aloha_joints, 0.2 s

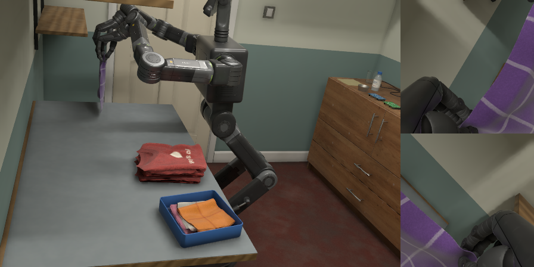R joints 95 63 -68 108 73 -75 31, 522 -284 286, 15 -1 -99, 96 23 14, 0, tips 16 46 121, 22 57 125, 4 55 123, -13 52 122, -27 54 109. L joints 93 9 -67 95 48 -95 49, 519 -55 285, 20 12 -97, -91 40 -14, 0, tips 15 -41 125, 23 -51 126, 4 -49 127, -13 -47 122, -28 -49 110. Torso joints 277. Base. Camera 593 1815 784, -26 -88 -40, -96 23 13
[1.631, 0.159, -1.173, 1.658, 0.839, -1.661, 0.848, 0.00, 0.015, -0.041, 0.125, 0.023, -0.051, 0.126, 0.004, -0.049, 0.127, -0.013, -0.047, 0.122, -0.028, -0.049, 0.110, 1.662, 1.105, -1.189, 1.890, 1.271, -1.307, 0.539, 0.00, 0.016, 0.046, 0.121, 0.022, 0.057, 0.125, 0.004, 0.055, 0.123, -0.013, 0.052, 0.122, -0.027, 0.054, 0.109, 0.277, 0.000, 0.000, 0.000]

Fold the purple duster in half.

[1.632, 0.159, -1.173, 1.659, 0.840, -1.661, 0.847, 0.00, 0.018, -0.064, 0.115, 0.020, -0.038, 0.120, 0.005, -0.041, 0.123, -0.013, -0.047, 0.122, -0.027, -0.049, 0.110, 1.662, 1.105, -1.189, 1.890, 1.271, -1.307, 0.540, 0.00, 0.017, 0.055, 0.117, 0.020, 0.047, 0.122, 0.004, 0.053, 0.123, -0.013, 0.052, 0.122, -0.027, 0.054, 0.109, 0.277, 0.000, 0.000, 0.000]
